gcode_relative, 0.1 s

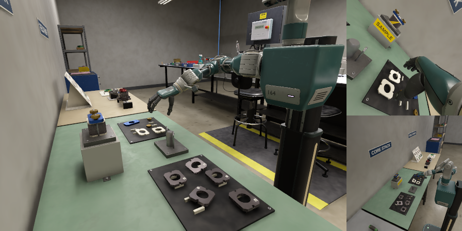R 418 -395 115, 32 -19 -93, 95 2 32, 85, tips 15 -3 124, 21 96 126, 4 98 125, -12 98 122, -28 98 106. Base. Camera 780 460 390, -43 -85 -31, -89 46 -3

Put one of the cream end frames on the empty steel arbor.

G91 G1 X2.3 Y-3.9 Z-18.1 A2.5 B4.7 C0.4 S70.8
M100 (index) 0.0 1.1 0.2
M100 (ring) 0.0 1.4 0.0
M100 (little) 0.0 -1.3 0.7
